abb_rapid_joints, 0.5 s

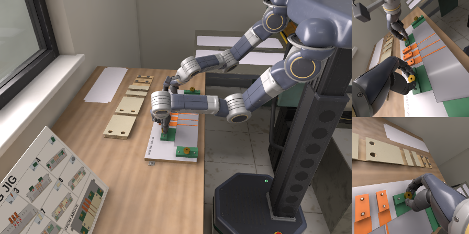R joints 17 39 -66 85 -1 -101 87, 519 -113 867, 0 2 -100, 73 -68 -1, 16, tips 13 31 124, 23 62 125, 6 62 124, -10 43 56, -22 41 51. L joints -23 39 44 72 12 -104 -90, 518 115 867, 0 0 -100, -17 98 0, 16, tips 15 -31 124, 23 -61 125, 6 -63 125, -10 -43 55, -22 -42 51. Torso joints 620. Base. Camera 397 978 1578, 7 -80 -60, -100 -9 1
T_ROB_R: MoveAbsJ [17.5,39.4,-66.4,85.4,-0.8,-100.8,87.2], vmax, fine, tool0;
T_ROB_R: g_MoveTo 16.2;
T_ROB_R: Set_thumb [12.6,30.8,123.9];
T_ROB_R: Set_index [23.4,62.2,125.4];
T_ROB_R: Set_middle [5.9,61.9,124.4];
T_ROB_R: Set_ring [-10.0,43.1,55.9];
T_ROB_R: Set_little [-21.8,41.5,51.0];
T_ROB_L: MoveAbsJ [-23.3,39.2,44.0,72.2,11.5,-104.3,-90.4], vmax, fine, tool0;
T_ROB_L: g_MoveTo 16.2;
T_ROB_L: Set_thumb [14.8,-30.9,123.6];
T_ROB_L: Set_index [22.9,-61.2,125.0];
T_ROB_L: Set_middle [5.6,-62.9,124.8];
T_ROB_L: Set_ring [-9.7,-43.2,55.5];
T_ROB_L: Set_little [-21.9,-41.8,50.5];
Set_torso [619.6];
Set_base [0.0,0.0,0.0];

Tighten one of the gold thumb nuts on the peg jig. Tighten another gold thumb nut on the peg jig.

T_ROB_R: MoveAbsJ [13.0,40.5,-63.6,81.9,-1.3,-104.8,92.8], vmax, fine, tool0;
T_ROB_R: g_MoveTo 1.2;
T_ROB_R: Set_thumb [18.1,51.5,116.4];
T_ROB_R: Set_index [21.8,51.3,122.0];
T_ROB_R: Set_middle [5.8,53.4,121.0];
T_ROB_R: Set_ring [-10.1,43.3,55.7];
T_ROB_R: Set_little [-21.3,41.0,51.7];
T_ROB_L: MoveAbsJ [-23.1,39.3,44.1,72.1,11.5,-104.2,-90.3], vmax, fine, tool0;
T_ROB_L: g_MoveTo 1.0;
T_ROB_L: Set_thumb [15.0,-49.6,117.0];
T_ROB_L: Set_index [21.9,-50.9,121.6];
T_ROB_L: Set_middle [5.5,-53.2,120.7];
T_ROB_L: Set_ring [-9.8,-43.3,55.2];
T_ROB_L: Set_little [-21.3,-41.0,50.9];
Set_base [0.0,0.1,0.0];
